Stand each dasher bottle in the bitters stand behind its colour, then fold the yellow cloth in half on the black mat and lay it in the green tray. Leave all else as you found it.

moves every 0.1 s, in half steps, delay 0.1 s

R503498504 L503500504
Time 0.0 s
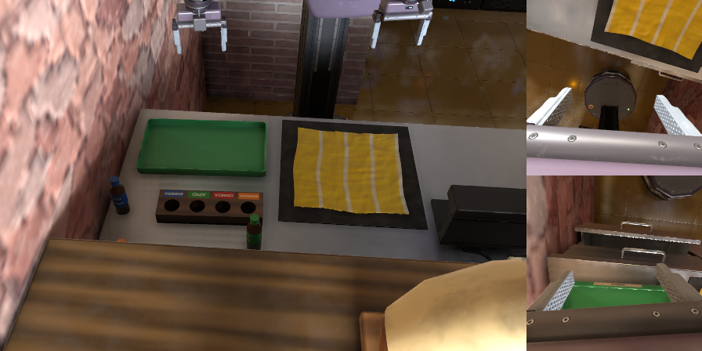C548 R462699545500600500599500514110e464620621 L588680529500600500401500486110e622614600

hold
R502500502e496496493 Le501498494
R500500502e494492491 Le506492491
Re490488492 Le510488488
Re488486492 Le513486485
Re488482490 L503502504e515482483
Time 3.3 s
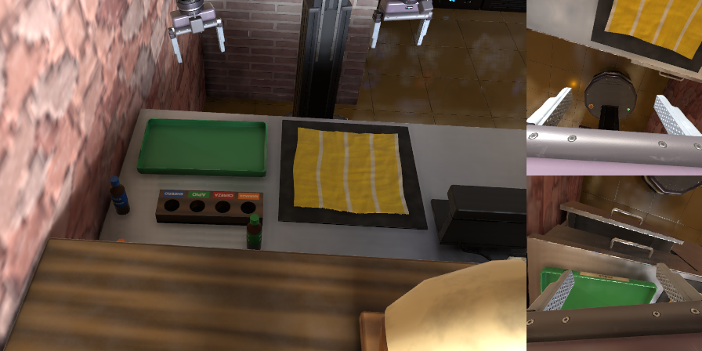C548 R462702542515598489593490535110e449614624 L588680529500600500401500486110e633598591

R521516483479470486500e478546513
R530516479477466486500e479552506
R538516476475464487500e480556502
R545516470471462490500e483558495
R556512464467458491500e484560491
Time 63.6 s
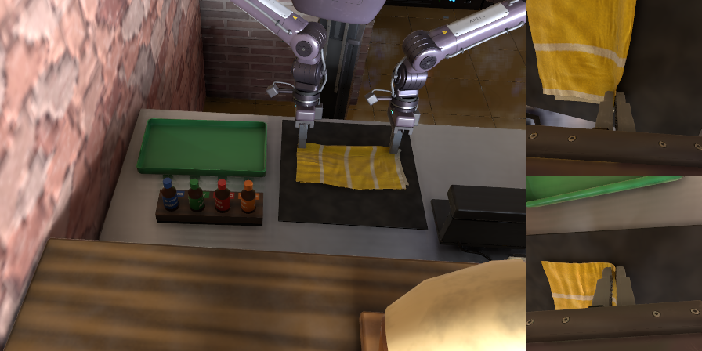C548 R530738493499597474506526596012e471640542 L592738489498597474506526596010e660641520

hold
hold
R498496502500500502500 L499496504
R497490507503500504500 L498490509505500503500
R499484513508502507500 L498484511508502507500
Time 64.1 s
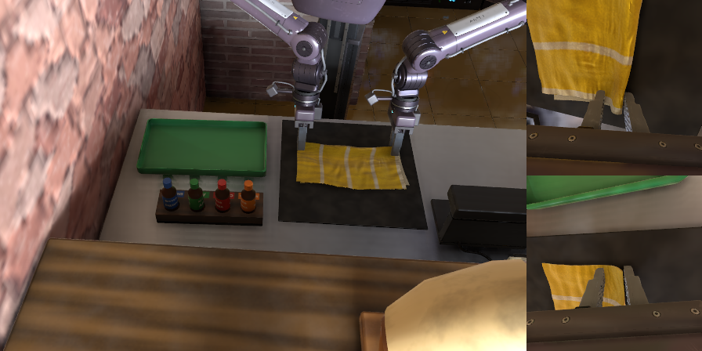C548 R530737493497597475505525597025e472639542 L592737490497597476506524597025e661641521

R499478516515502513500 L499476515513504514500
R500474518519504521500e565474480 L500472518519504521500
R501476512517504525500e582464481 L501476512517504525500
R499484506515504523500e587470484 L501484504513504524500
R498490502510502518500e568478492 L498492502510502518500
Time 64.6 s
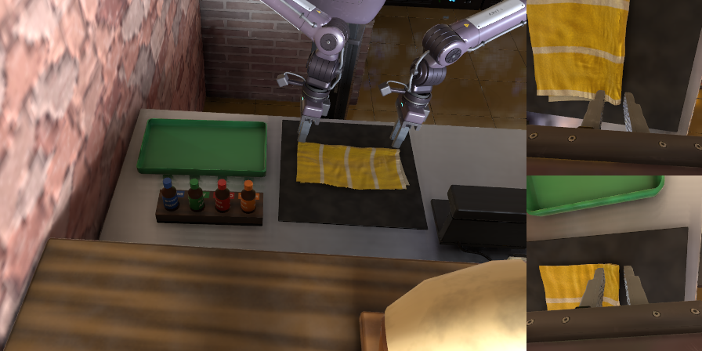C548 R530732496481598489505512599025e484634539 L593732492481597489506513599025e669643530

R496494503504502511500e544486497 L496494503506502511500
L495496503
R496498503
hold
hold
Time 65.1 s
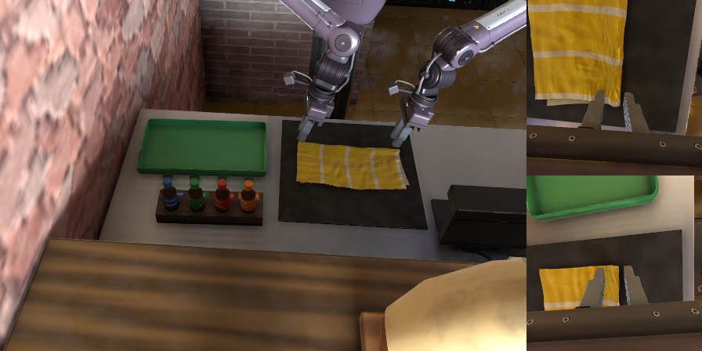C548 R530731496474596493506509599025e494630538 L592731492474596493506509599025e672644533

hold
hold
hold
R498500502 L498500502
hold
hold
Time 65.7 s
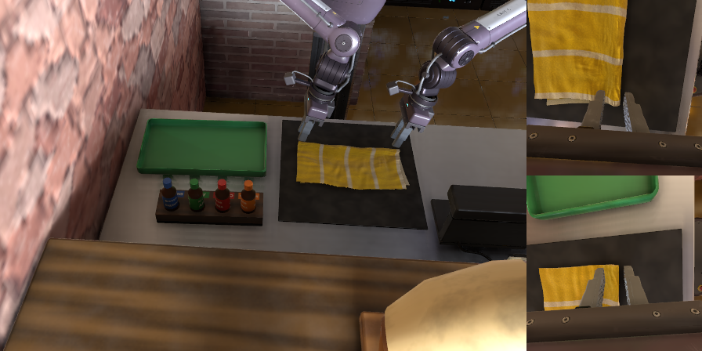C548 R530731496474596493506509599025e494630538 L592731492474596493506509599025e672644534

hold
R498508502500498500500 L501508504500498500500
R498520500e514504497 L501518506
R498528500498498500500e520502498 L499526504498498500500
R500528500e516508497 L498528502496498501500
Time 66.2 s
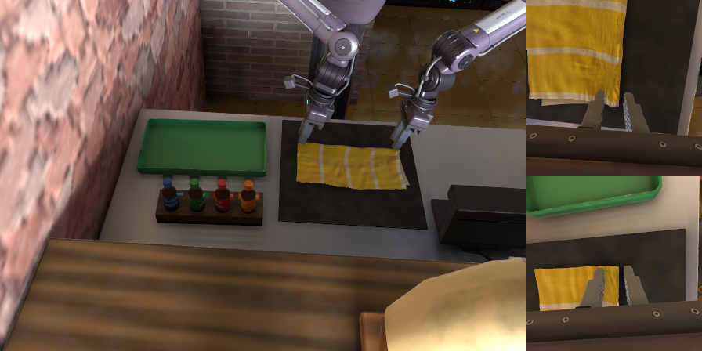C548 R530734496474596492505509599025e495630538 L593734492474596493505509599025e672645533

R500524502498498500500 L499524506
R498518500498498500489 L498516502500500500489
R497510496 L498508498500500500500
R496500493500500500475 L498500492500500500475
R498498488 L500498490
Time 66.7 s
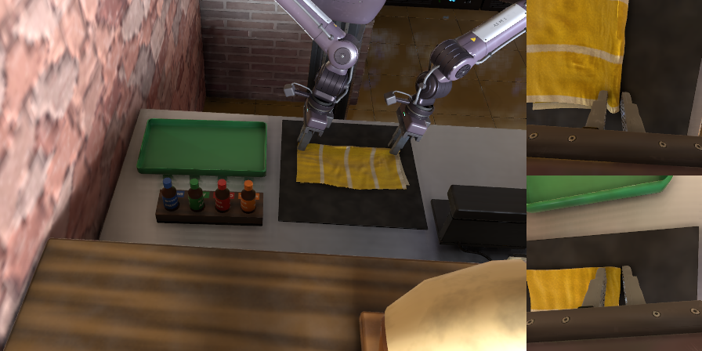C548 R530739495473596491504510599014e497632537 L592739492473596492505510599011e671646532

R498498490 L499500488
R499500494
L505508497
hold
hold
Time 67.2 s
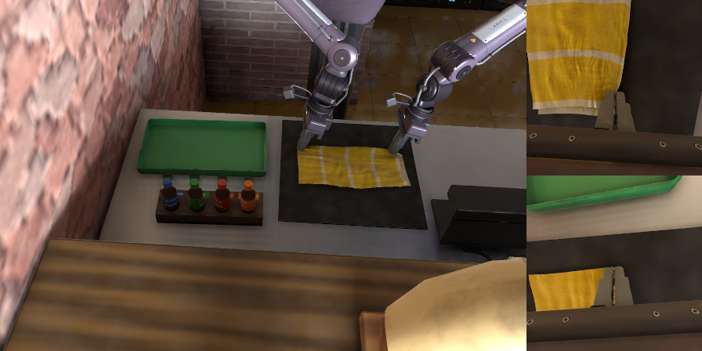C548 R530739492473596491504510599002e499633537 L592739490473596492505510599002e670646531

hold
hold
hold
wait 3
R498490498498500500500 L502492500498498498500
R496478493496500499500 L503480493496498499500
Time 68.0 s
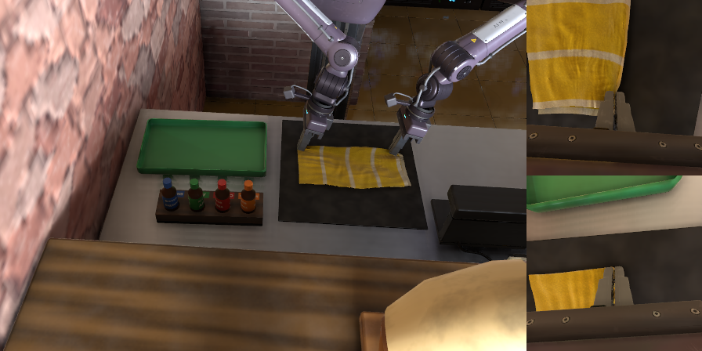C548 R530739492473596491504510599002e498633537 L592739490473596492505510599002e670646531

R495460485492500500500 L503460483492500500500
R493442475490500500500 L499442474490500500500
R491426465490500500500 L493424467489500498500
R487414458490500500500e507456513 L489412459489500498500
R482410455492502502500 L486410454
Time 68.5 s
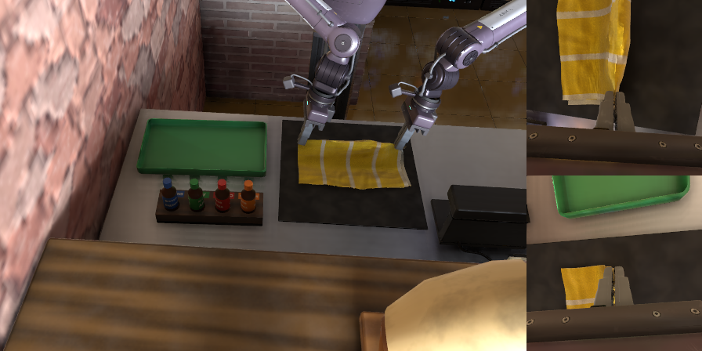C548 R529724485474595484504518598002e496623540 L592724483473595483504518598002e671643533

R478410454 L482410453496500501500e472462473
R466416454498500500500 L466414454
R449424460 L451422459
R426442469498498500500 L428442470
R408462479 L410460480498500498500
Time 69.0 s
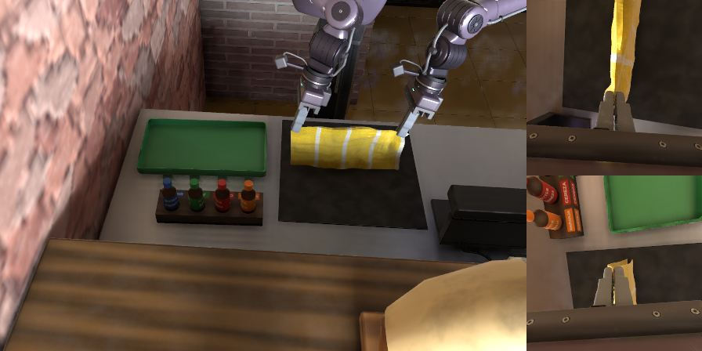C548 R521703473473595481504520598002e496616543 L584703471473594481504521598002e664634525

R397480487496500501500 L400480490496498499500
R395492495e444492518 L395494497496498501500
R396500499496498501500e445494520 L396500501
R396502499 L398500501496500501500
R396502499496500501500 L398502501496498501500e407486466
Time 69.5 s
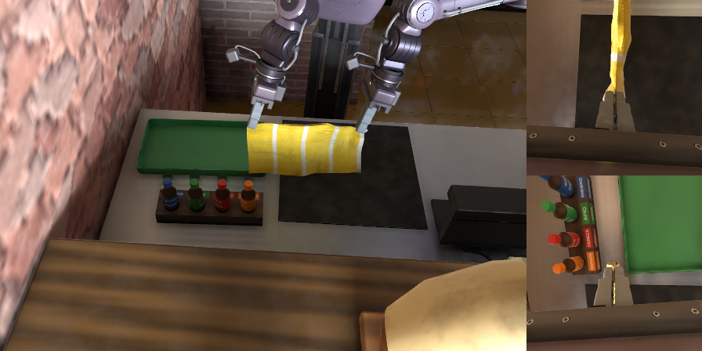C548 R494698469474594479503523597002e481612549 L557698467474594480503522597002e643626512

R396500499496500501500 L398502501496498501500e404488473
R396500499e448520515 L396502501e399494478
R396500499496500501500e450528513 L396502499496500501500e396500483
R393502498496500501500e452532514 L396502499496498501500e396502491
R395500497496498501500e462530512 L398502501496498501500e395506495
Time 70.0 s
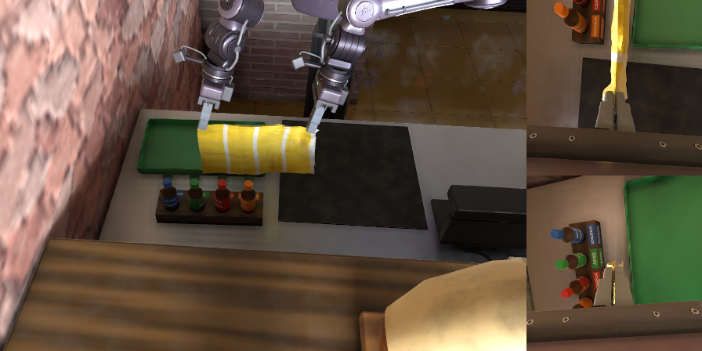C548 R465698468474594477502525597002e465615555 L528698466474594477503525597002e617623505

R402500500e467530509 L404500500e397508505
R410500500e474530503 L414500498496500501500e402508512
R426498499496500503500e485524499 L428502499
R445498499e491522496 L447502499
R465498501e494524493 L469500498498498500500
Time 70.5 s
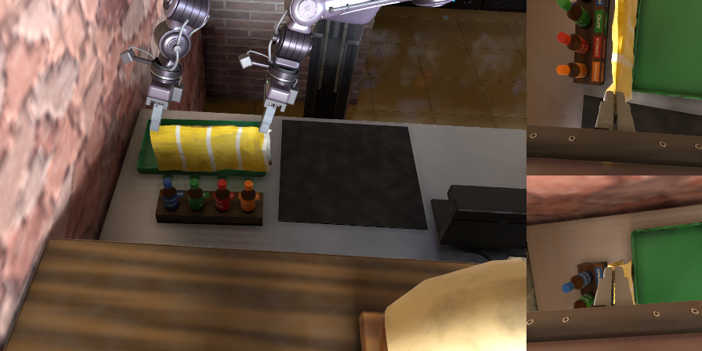C548 R439699467474593474501527596002e455621558 L502699466474593475502526596002e591625507

R482496502 L485498499
R494496501 L496500501
hold
hold
hold
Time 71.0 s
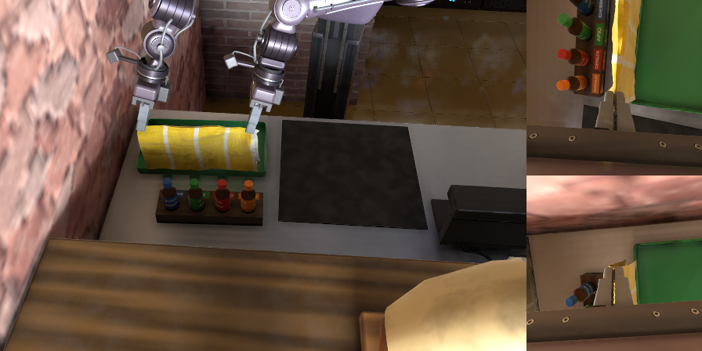C548 R433699466473593474501527596002e454624559 L496699466474593474501527596002e584625509

L504498501
hold
hold
hold
hold
